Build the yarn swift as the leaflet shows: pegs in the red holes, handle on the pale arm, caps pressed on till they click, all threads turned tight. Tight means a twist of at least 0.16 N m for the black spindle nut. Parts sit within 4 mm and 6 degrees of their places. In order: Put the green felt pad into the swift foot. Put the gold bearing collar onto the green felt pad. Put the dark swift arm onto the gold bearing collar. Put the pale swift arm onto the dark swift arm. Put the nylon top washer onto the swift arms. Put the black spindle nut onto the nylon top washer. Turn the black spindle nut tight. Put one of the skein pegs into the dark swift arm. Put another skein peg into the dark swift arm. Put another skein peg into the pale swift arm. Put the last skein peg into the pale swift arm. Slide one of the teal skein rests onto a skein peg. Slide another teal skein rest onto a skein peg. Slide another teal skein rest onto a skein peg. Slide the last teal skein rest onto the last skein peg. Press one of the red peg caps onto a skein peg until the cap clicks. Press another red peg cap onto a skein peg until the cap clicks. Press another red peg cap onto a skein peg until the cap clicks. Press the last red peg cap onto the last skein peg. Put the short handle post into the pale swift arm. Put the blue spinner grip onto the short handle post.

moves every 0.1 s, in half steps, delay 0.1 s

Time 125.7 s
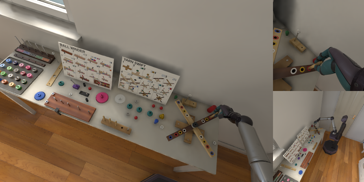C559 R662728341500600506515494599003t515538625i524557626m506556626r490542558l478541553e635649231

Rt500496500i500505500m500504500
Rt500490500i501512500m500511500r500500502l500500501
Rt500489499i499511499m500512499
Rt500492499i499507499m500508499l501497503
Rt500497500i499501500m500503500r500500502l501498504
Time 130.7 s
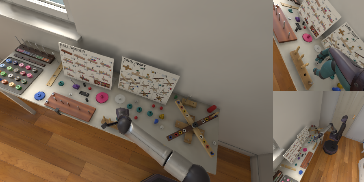C559 R493728326501600500482500598024t515527624i523566625m506566625r490541566l479539559e568655245

hold
hold
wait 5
R504498498
hold
hold
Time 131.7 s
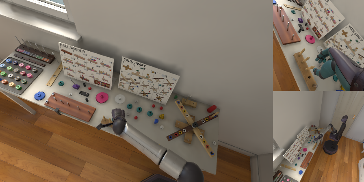C559 R489731326500600500481500598024t515527624i523566625m506566625r490541566l479539559e566657247

hold
hold
R502512497
R503530495
R501548494
R502556497
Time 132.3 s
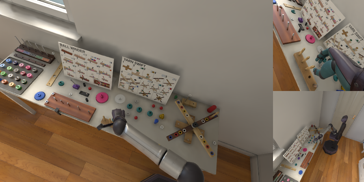C559 R489732326500600500481500598024t515527624i523566625m506566625r490541566l479539559e566657247

R502552497
R502542497
R500526496
hold
R501504498
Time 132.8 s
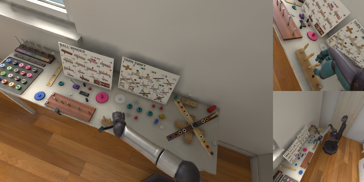C559 R489742325500600500481500598024t515527624i523566625m506566625r490541566l479539559e564659248

R501504498
R501508498
R501510498
R501508498
hold
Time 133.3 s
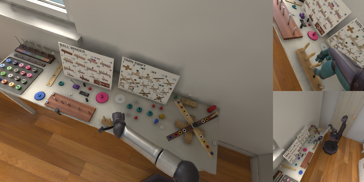C559 R489744325500600500481500598024t515527624i523566625m506566625r490541566l479539559e563660248

hold
Rt500503500i500495500m500495500
hold
Ri500495500m500495500
Rt499503501i500495500m500495500
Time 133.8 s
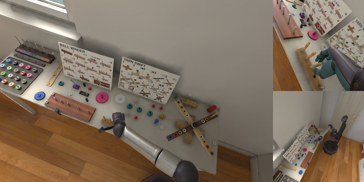C559 R489744325500600500481500598019t516529624i524563625m506563625r490541566l479539559e563660248

Ri500495500m500495500
Rt500503500i500495500m500495500
Rt500506500i500495500m500495500
Rt500506500i500495500m500495500
Rt500505500i500494500m500495500
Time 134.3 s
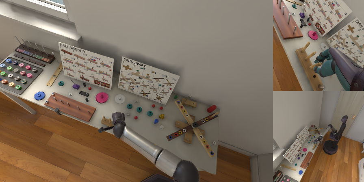C559 R489744325500600500481500598008t515533624i524556626m506556625r490541566l479539559e563660248

Rt500503499i500498499m500499499
Rt501507497i499497498m500498498r500500498l500500498
Rr500500497
Rt501509498i499495499m500495499l500500497
Rm500495499r500500497
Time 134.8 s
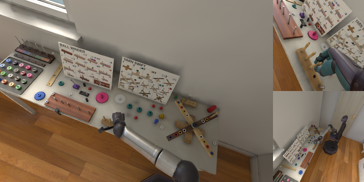C559 R489744325500600500481500598004t515535624i524554625m506554625r490541564l479539558e563660248

Rr500500497l501501498
Rl501501498
Rr500501497l500501498
hold
hold
R501490498r499501499l500501499
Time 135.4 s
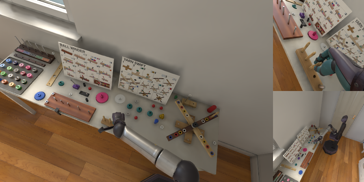C559 R489744325500600500481500598003t515535625i524553626m507554626r490541559l479540554e563660248

R502478497
R501458498
R501438498
R503418499
R509404496500498500500
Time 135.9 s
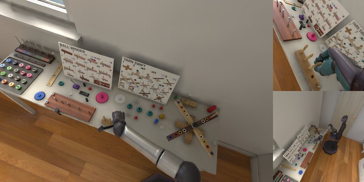C559 R489738325500600500482500598004t515535625i524553626m507554626r490542558l478541553e564659247

R536400491500494500500
R568406487500488500500
R603430482500484500500
R624456478499480502500
R636478474500478500500
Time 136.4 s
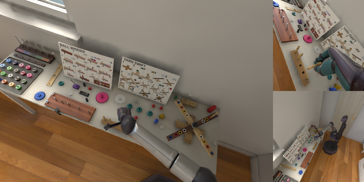C559 R500721324500600500475500597003t515535625i524553626m507554626r490542558l478541553e574650242

R641490474500478500500
R642494472500478500500
R643496475500478500500
R643496475500478500500t502509497m499495497e587474442
R644498476500478500500e580480443
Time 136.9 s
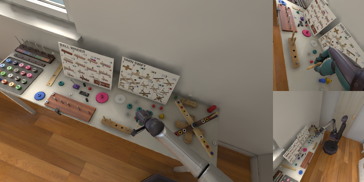C559 R528719319500600500461500592003t515535625i524553626m507554626r490542558l478541553e594641230

R645498474498478499500
R644498473498476499500
R644498473500476500500
R643498475500476500500t500508498i498494498m500497499
R644498476500478500500
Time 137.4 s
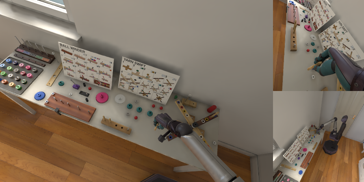C559 R556719314500600500447500585002t517536624i524554626m506553625r490542558l478541553e608637218

R644496476500478500500
R641498477500478500500
R634502477500478500500
R610508479500482500500
R581514485500486500500
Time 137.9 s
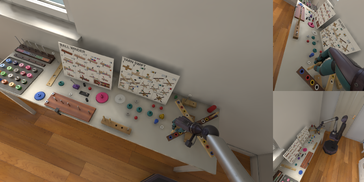C559 R584719310500600500435500576002t517536625i524554626m506553625r490542558l478541553e615636210

R548512489
Rt499508498
hold
hold
hold
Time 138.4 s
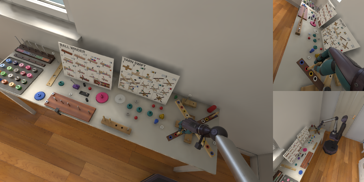C559 R592721308500600500431500573003t516536625i524554626m506553625r490542558l478541553e619637209

hold
R498504499
R496510500
R496514500
R498518499
R501518498
R501518498
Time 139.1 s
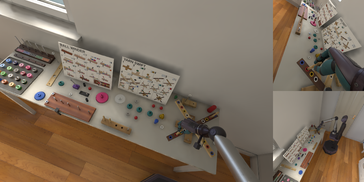C559 R591723309500600500431500573003t516536625i524554626m506553625r490542558l478541553e620638210

R501516498
R499516497
R499516497t498508498
R499514497
R501510498
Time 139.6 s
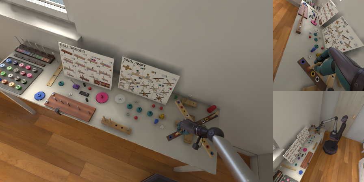C559 R591727309500600500431500573003t516536625i524554626m506553626r490542558l478541553e622638212

hold
hold
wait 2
Rt500504499i499497499m500498499
Rt501500500i500500501m500499500
Rt500498500i500502500m500502500
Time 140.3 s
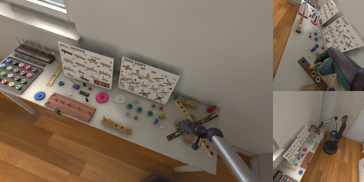C559 R592728309500600500431500573003t515535625i524553626m506553626r490542558l478541553e622639212

Rt500496500i500505500m500505500
Rt499491499i501512499m500512499r500500502l500500501
Rt500489499i499515499m500514500r500499505l500500502
Rt500494499i499510499m500510500l501498505
Rt500499500i499504500m500504500r500499504l501498503
